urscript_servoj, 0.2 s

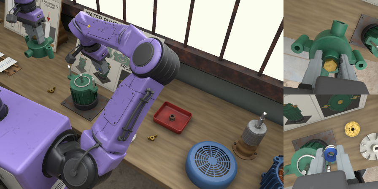R joints 135 18 64 104 90 87 -119, 463 -21 209, 24 -5 -97, -20 -98 0, 22. L joints 154 52 47 110 -18 -111 79, 436 252 270, 0 0 -100, 0 -100 0, 31. Torso joints 676. Base. Camera -149 -490 863, 62 30 -72, 46 -89 2
servoj([2.3537, 0.3174, 1.1238, 1.8154, 1.5764, 1.5163, -2.0806]) # right
rq_move(194) # right
servoj([2.6792, 0.9143, 0.8172, 1.9116, -0.3181, -1.9364, 1.3840]) # left
rq_move(170) # left
set_torso([0.676])
set_base([0.000, 0.000, 0.0000])

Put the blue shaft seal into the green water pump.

servoj([2.3174, 0.1488, 1.2078, 1.7314, 1.6020, 1.5089, -2.0505]) # right
rq_move(255) # right
servoj([2.6822, 0.9129, 0.8179, 1.9103, -0.3134, -1.9398, 1.3856]) # left
rq_move(198) # left
set_base([0.000, 0.000, 0.0001])
